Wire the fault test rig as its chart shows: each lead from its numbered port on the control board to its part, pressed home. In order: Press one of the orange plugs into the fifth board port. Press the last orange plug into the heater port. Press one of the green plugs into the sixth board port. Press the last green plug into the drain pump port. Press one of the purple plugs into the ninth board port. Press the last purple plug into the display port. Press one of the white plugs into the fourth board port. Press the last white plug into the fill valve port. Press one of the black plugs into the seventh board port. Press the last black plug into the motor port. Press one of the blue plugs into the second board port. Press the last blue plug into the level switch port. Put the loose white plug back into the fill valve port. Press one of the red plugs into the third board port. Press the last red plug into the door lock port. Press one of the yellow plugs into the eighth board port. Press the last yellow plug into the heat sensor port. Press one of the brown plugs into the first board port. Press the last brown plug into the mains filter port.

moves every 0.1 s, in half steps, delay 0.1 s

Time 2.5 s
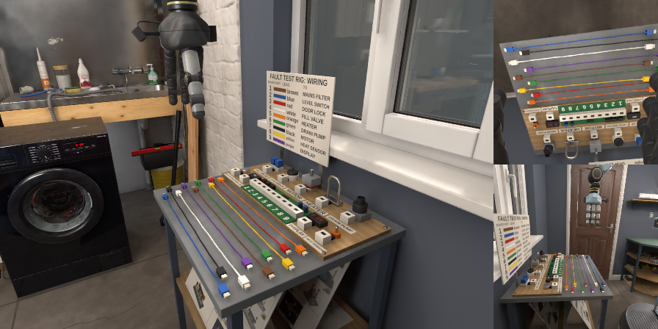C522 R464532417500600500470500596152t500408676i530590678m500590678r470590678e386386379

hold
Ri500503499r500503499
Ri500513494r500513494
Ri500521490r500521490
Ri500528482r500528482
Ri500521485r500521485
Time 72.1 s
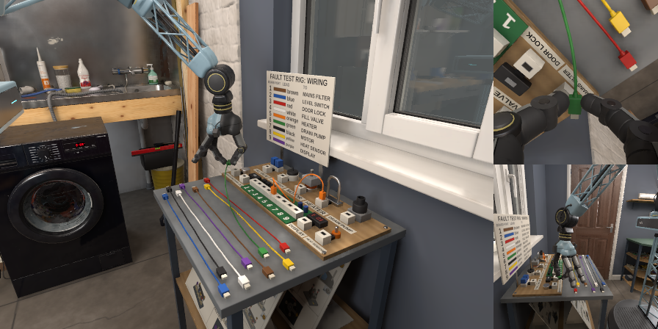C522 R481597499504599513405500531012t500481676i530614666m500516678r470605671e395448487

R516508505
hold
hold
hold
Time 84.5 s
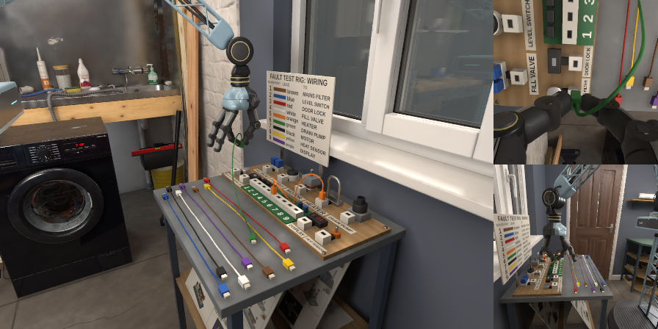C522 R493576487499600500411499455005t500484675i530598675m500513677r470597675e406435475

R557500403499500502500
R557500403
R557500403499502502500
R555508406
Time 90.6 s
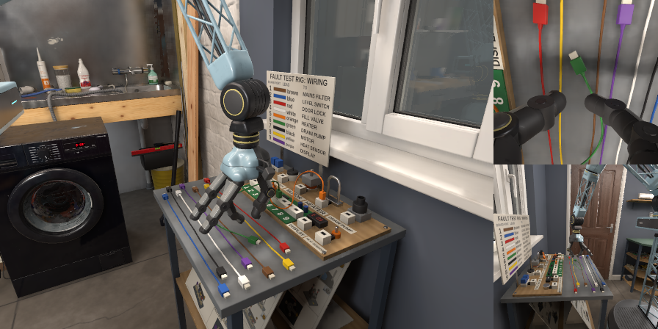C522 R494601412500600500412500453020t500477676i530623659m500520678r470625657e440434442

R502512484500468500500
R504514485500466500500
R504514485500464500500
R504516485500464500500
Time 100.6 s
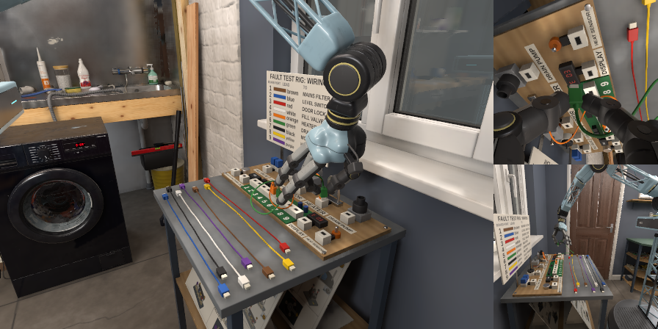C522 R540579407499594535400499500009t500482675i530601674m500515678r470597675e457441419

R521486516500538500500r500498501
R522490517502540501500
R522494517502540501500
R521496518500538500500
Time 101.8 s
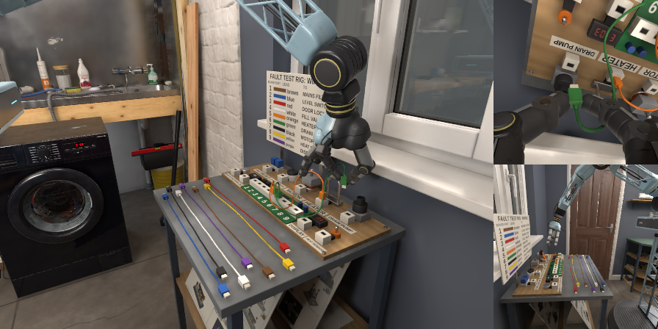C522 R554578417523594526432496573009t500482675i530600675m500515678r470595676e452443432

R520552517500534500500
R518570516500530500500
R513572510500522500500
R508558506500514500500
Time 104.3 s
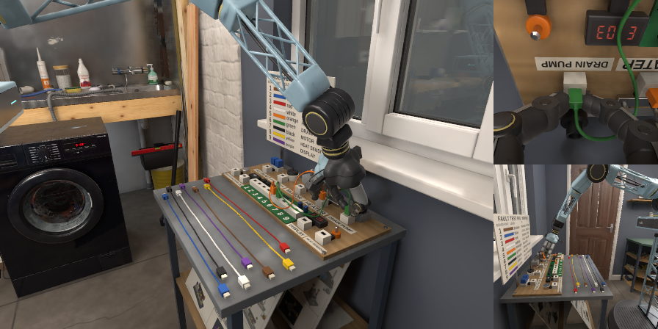C522 R559601420532592522456493589009t500482675i530599675m500515678r470595676e457460436

Rt500500499i500501500m500499500r500501500
Rm500500499
Rt500500499m500500499r500501500
Rt500500499m500500499
Rt500497500m500502500
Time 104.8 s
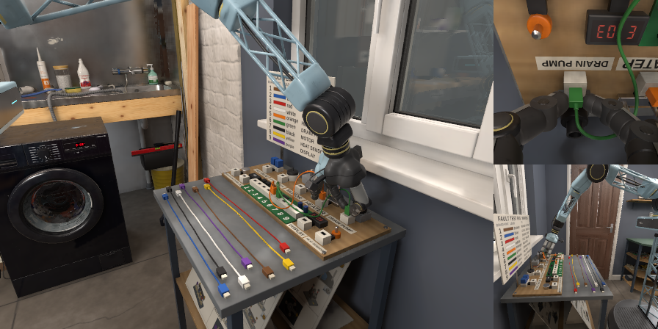C522 R559601420531592522456494589014t500480675i530600675m500518678r470595676e457460436

Rt500496500m500502500
hold
Rt500499500i500503498m500502500r500504498
R498496499t500499501i500512492m500502500r500516491
R494476495i500514491m500502500r500520488
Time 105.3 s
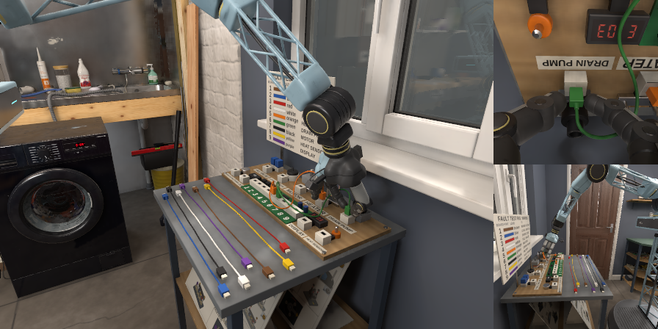C522 R559601420531592522456494589019t500477675i530601674m500520678r470597676e457460436

R488450486t500499501i500515490r500519487
R493424465i500515489r500515489
R505412449i500511491r500510492
R513412440
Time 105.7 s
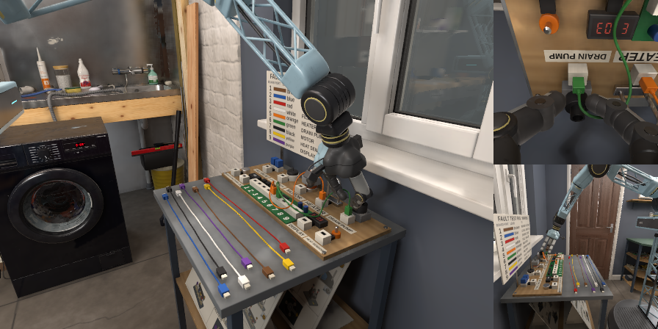C522 R558592417532592522456494589022t500476676i530617664m500522678r470617663e455453435

R509420444499496502500t500501500i500503497m500499500r500504497
R492438467497488500500t500503499i500503498m500497499r500501499
R471462499496482502500t500501500i500504496m500499500r500502499
R447486528493472502500t500502499i500503497m500497499r500500501
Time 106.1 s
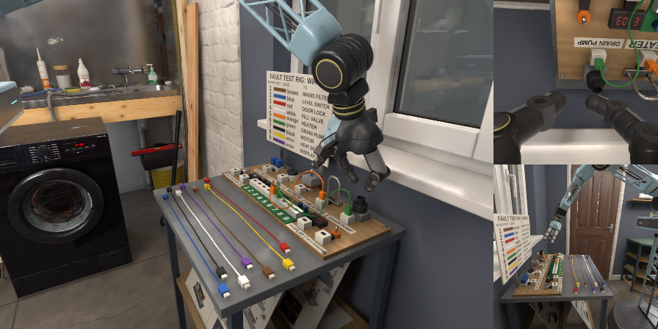C522 R558574406531592523451495587019t500477676i530622660m500520677r470624658e452441431

R433498547489466502500t500500501i500502498m500501501r500501499e468466523
R422506554488462503500
R421506559488462503500i500501499m500501501r500501499
R423508557489462502500r500503497
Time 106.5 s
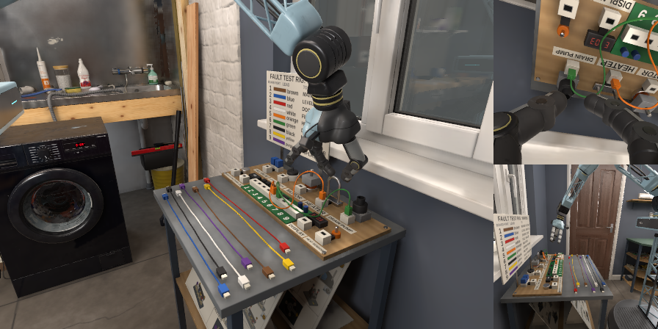C522 R545574414525594523433499575019t500478676i530624657m500520678r470622659e446435434

R423506557490462503500r500503497
R421506556489462504500r500504496
R421506559489462504500
R421508559488462503500
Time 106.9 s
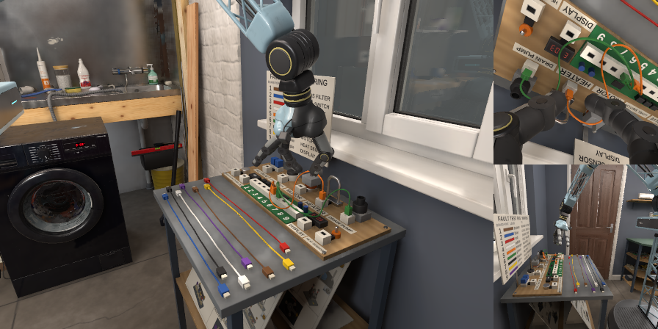C522 R527575428517596521414504550019t500477676i530625657m500520678r470621660e436428443

R423506557489462502500
R421506556490462503500
R421506556489462504500
R421506559488462503500
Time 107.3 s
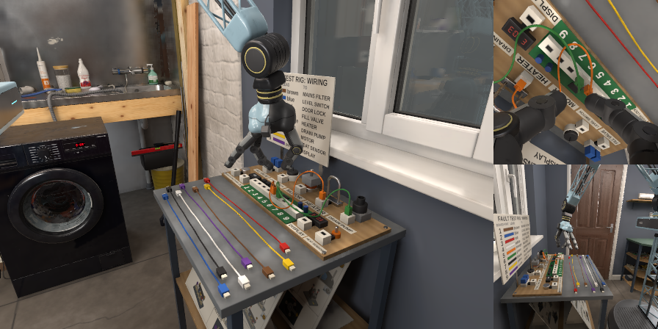C522 R510577440510598517403506524019t500477676i530625657m500520678r470622660e426424450

R421508559488462503500
R417510561490462503500
R415514564490464503500
R412518564490468503500
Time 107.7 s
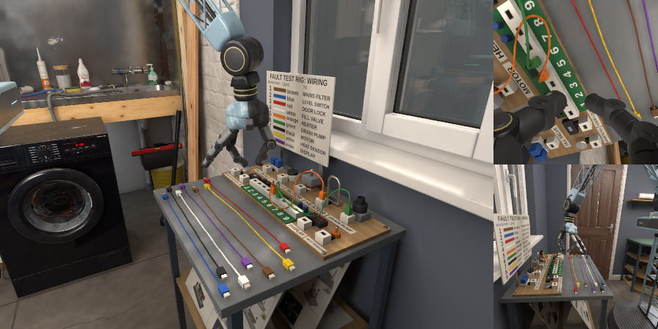C522 R493579452505599512400506496019t500477676i530625657m500520678r470622660e415421458

R409524565490472503500
R411530563493476502500
R409536562494480501500
R412538561494484501500
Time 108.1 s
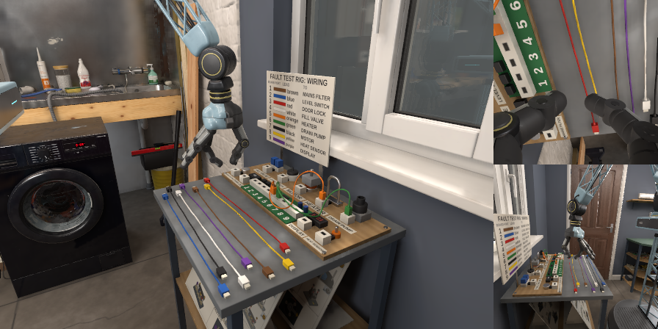C522 R476583464502600507403504477019t500477676i530625657m500520678r470622660e406422464

R411536563496484502500
R411536563496484502500
R412536562497484500500
R412538561496484499500
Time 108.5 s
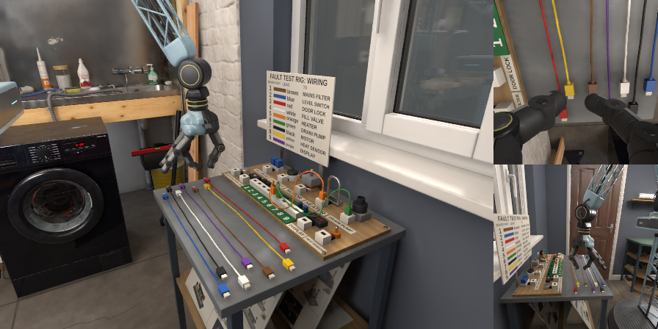C522 R455592479501600503407502464019t500477676i530625657m500520678r470622660e392425475

R417536558494486501500
R431528549496488502500
R449520535499492502500
R475510516500496500500
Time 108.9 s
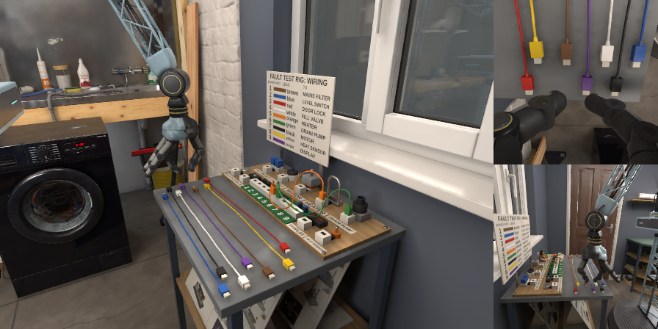C522 R439599490501600500411500455019t500477676i530625657m500520678r470622660e382430482

hold
R500500500
hold
R501502498
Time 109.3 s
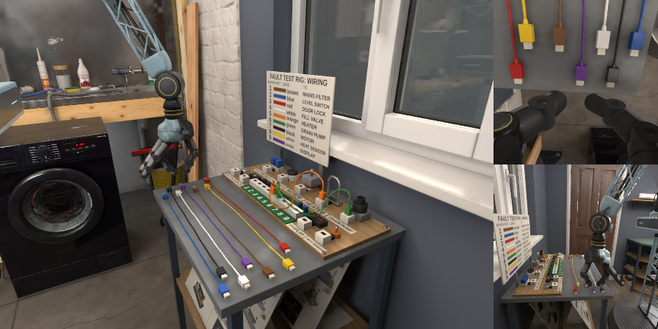C522 R437600491501600500411501454019t500477676i530625657m500520678r470622660e381430482

R506514482
R509530467
R509538464502502501500
R506538475
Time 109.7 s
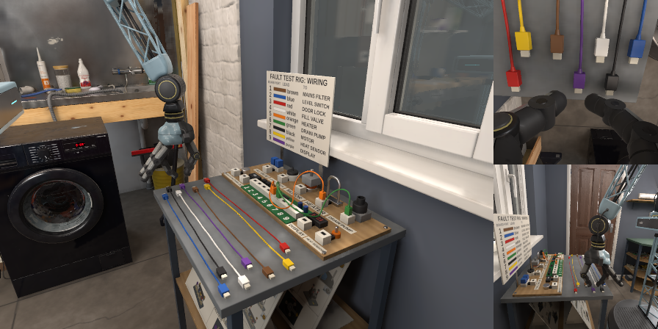C522 R438604487501600500411501454019t500477676i530625657m500520678r470622660e388432481

R502534487e540520497
R501530496e526520502
R500518500e513514502
Re504506501
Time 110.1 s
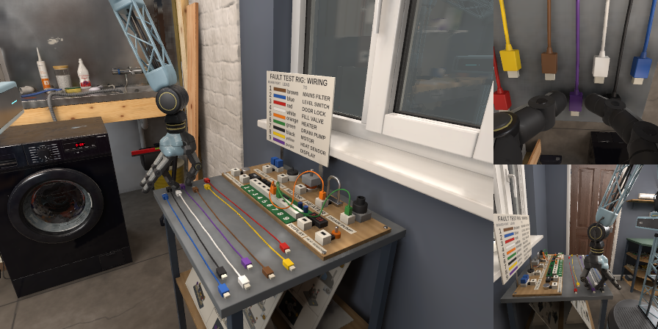C522 R439611485500600501411501455019t500478676i530625657m500520678r470622660e394435481

R498504499499500502500t500499500
Rt500504500m500496500r500503497
Rt500505500m500495500
Rm500495500
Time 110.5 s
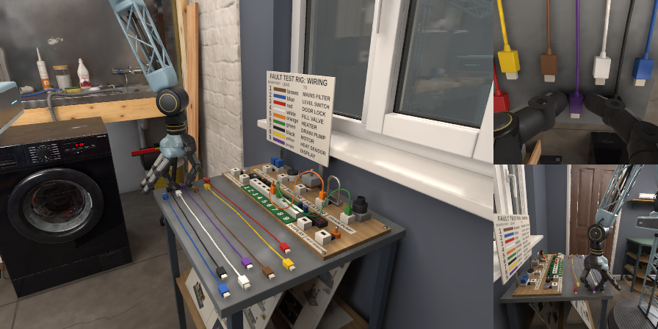C522 R439611485500600500411500455017t500478676i530625657m500519678r470621660e393436481

Rt500505500m500495500
Rt500502499i500500501m500497499
Rt500504498i500495505m500493497r500501499
Ri500493506r500498502
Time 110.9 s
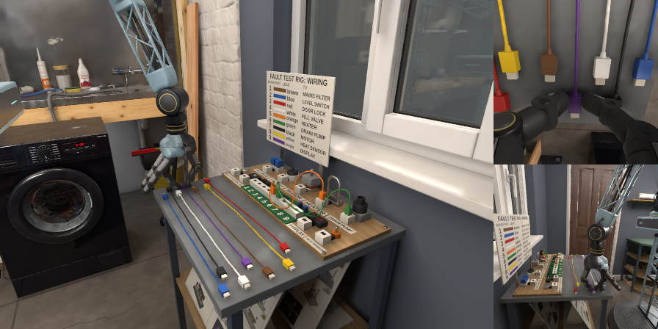C522 R439611485500600500411501455012t500480676i530625657m500516678r470620661e393436481

Rt500506498i500492507r500496503
Ri500494505m500494498r500496503
Ri500494504
Ri500496503r500495503
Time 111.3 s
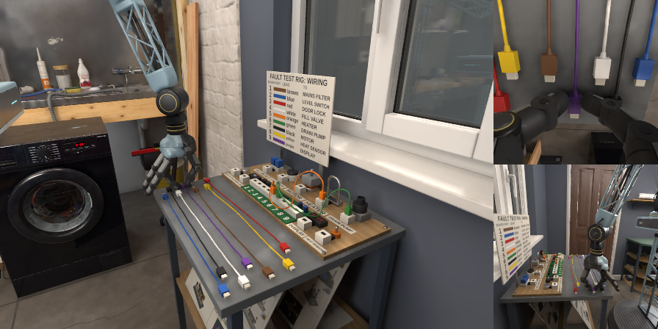C522 R439611485500600500411501455011t500480676i530617664m500515678r470616664e393436481

R498492499t500505499r500495504
R500468500i500496503r500495504
R503442502i500497502r500495503
R505424504500502500500r500501499
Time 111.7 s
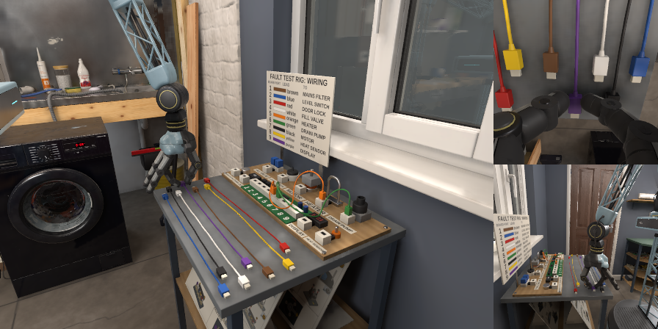C522 R439607485500600500411500455011t500481676i530612667m500516678r470612668e392434481

R517428508502510501500
R536446512503522500500i500498501r500499500
R551472515504530501500
R557490520506534502500
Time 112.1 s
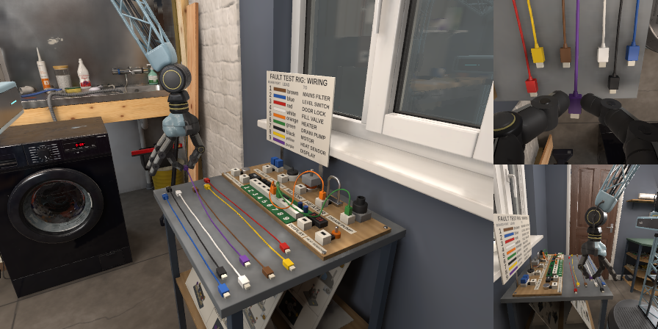C522 R445593487500600503405501468011t500481676i530609669m500516678r470609669e385426478

R560500520507534500500i500497501r500496502
R560504520506536499500
R560506520506536499500i500497501e532524504
R560506523507536500500e533522502
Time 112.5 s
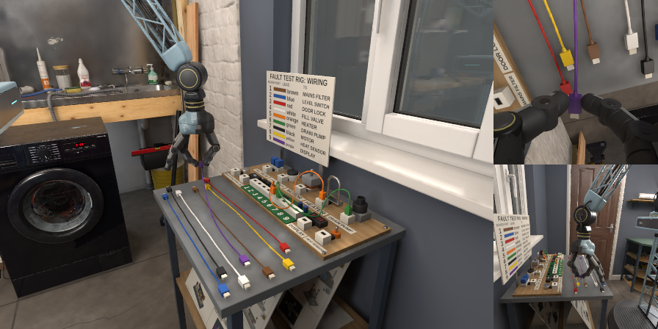C522 R458594492501600507400501494011t500481676i530606670m500516678r470605671e390431480

R563504519508536499500e530524503
R560504520508536499500e524526505
R560506520508534499500
R566508522507532500500
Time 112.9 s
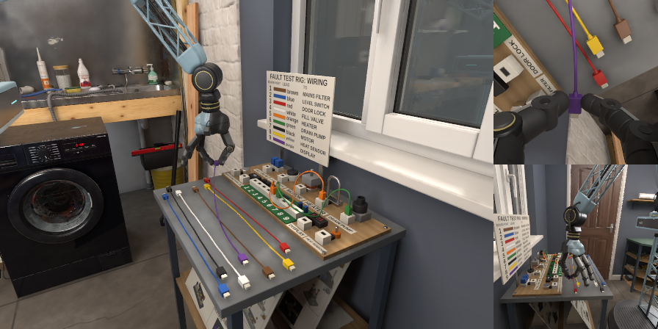C522 R471595496503599511402501520011t500481676i530605671m500516678r470605671e396437481

R563512522506524499500
R553518519503514500500
R536516512
hold
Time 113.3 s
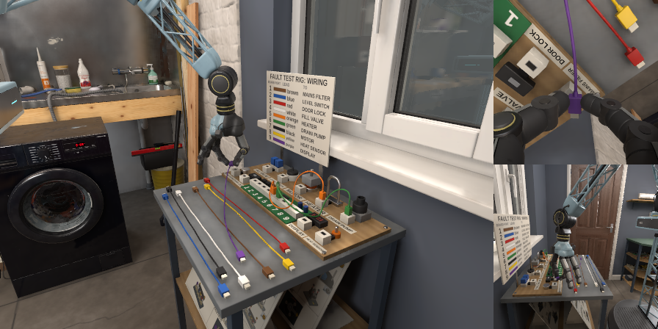C522 R482598500504599513405499532011t500481676i530605671m500516678r470605671e401445483

hold
hold
R500500500501500498500
R502502501
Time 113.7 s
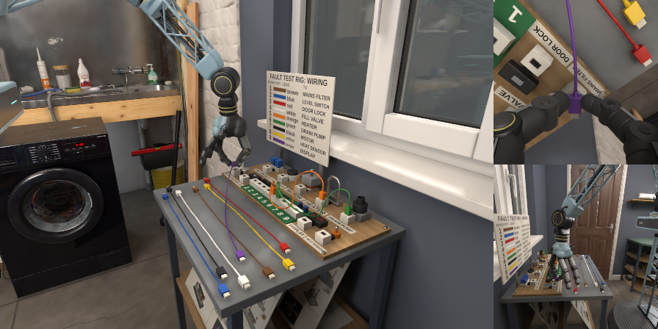C522 R483598500504599513405500532011t500481676i530605671m500516678r470605671e401445483

R501512498
R501522498
R503526500
R503522500
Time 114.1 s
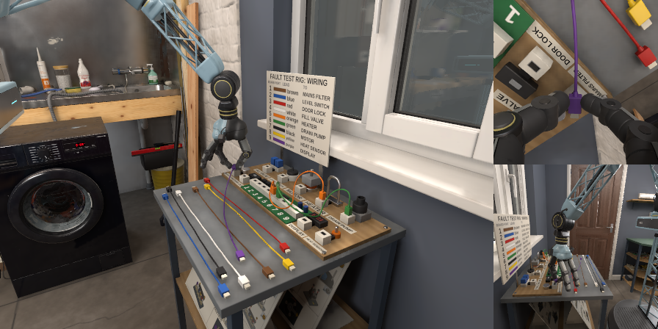C522 R483601500504599513405500532011t500481676i530605671m500516678r470605671e402447483

R498520499
R498520499
hold
R500502500
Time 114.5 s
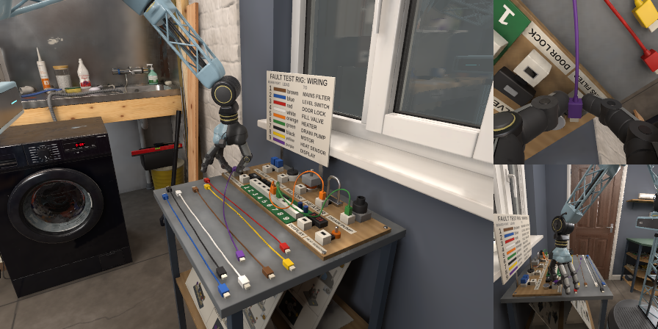C522 R483605500504599513405500532011t500481676i530605671m500516678r470605671e404450484

R498486499500502500500
R497476500499506502500
R494476501494514505500
R492484501488522509500
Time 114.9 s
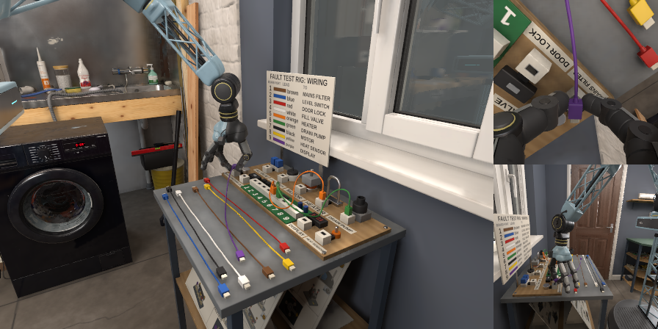C522 R482601500503599512407499536011t500481676i530605671m500516678r470605671e401449484

R490492503487528510500
R492494504486530512500
R490498500486532512500
R492498501486532512500
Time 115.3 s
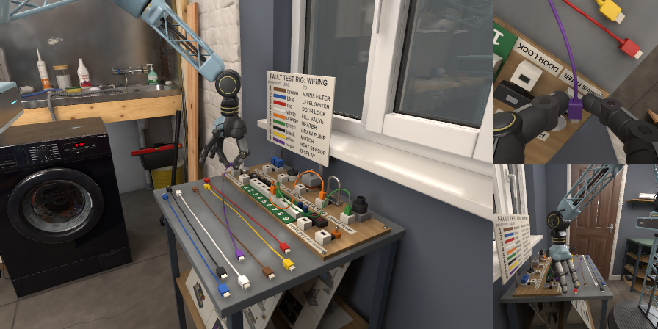C522 R480600500497600502417496556011t500481676i530605671m500516678r470605671e396455489

R490500503486532512500
R492498501486532512500
R490500500486530512500
R492500501486530512500
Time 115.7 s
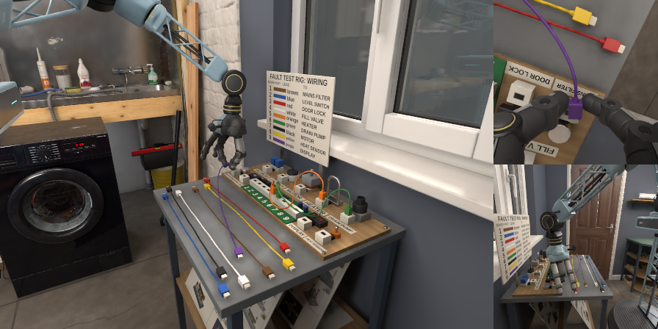C522 R478600501487599494433496574011t500481676i530605671m500516678r470605671e395462492

R491502498485532514500
R493504500485532514500
R493508500488526513500
R494514501492520511500
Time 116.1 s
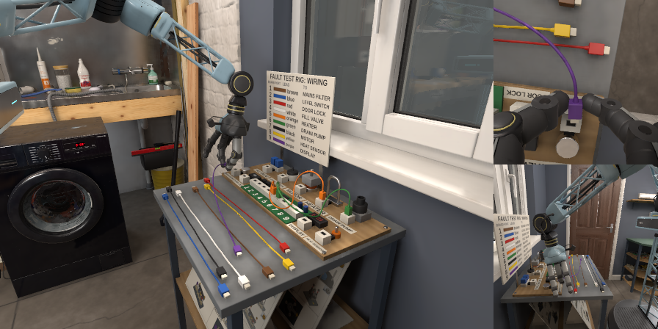C522 R476600501478597488449499586011t500481676i530605671m500516678r470605671e397468493

R497526500493512510500
R502532501494504508500
R506524502499500502500
R508506503505500494500
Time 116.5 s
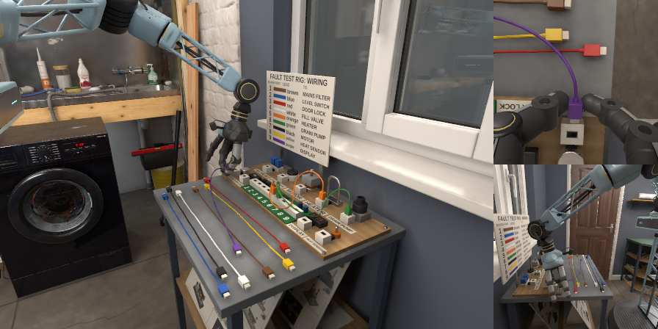C522 R476606501471594485455500589012t500481676i530605671m500516678r470605671e402476492

R505490504510500483500
R505484504514500475500
R506480505516500469500
R509482504517500468500
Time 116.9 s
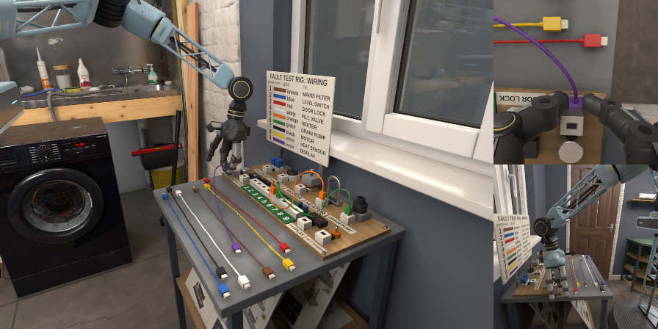C522 R478604502486599494455499590012t500481676i530605671m500516678r470605671e394468494

R510484503517498468500
R510488503517498468500
R509492504513500472500
R506496502507500480500
